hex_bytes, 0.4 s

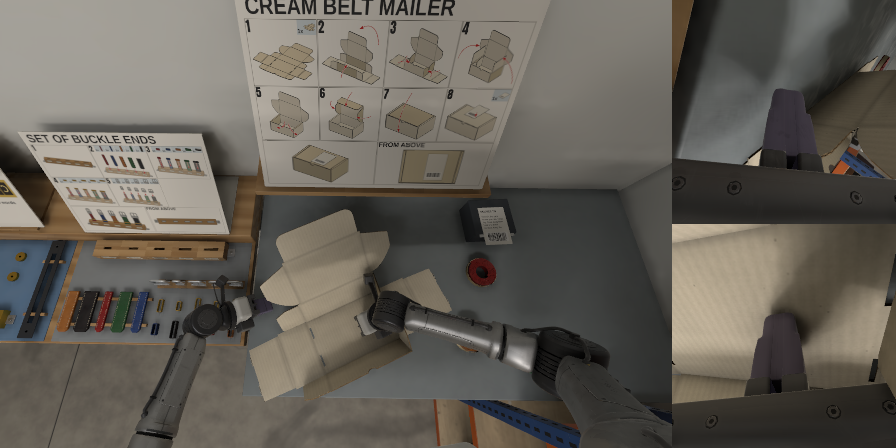R 87 872 48, -22 97 -8, 89 23 39, 0. L -192 856 93, 71 64 30, 59 -77 25, 0. Base. Head -8 69. Camera 888, 0 93 36, 100 0 0

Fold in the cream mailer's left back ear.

800800800800800800FFF6018A38388EC8107F9FFF800800800800800
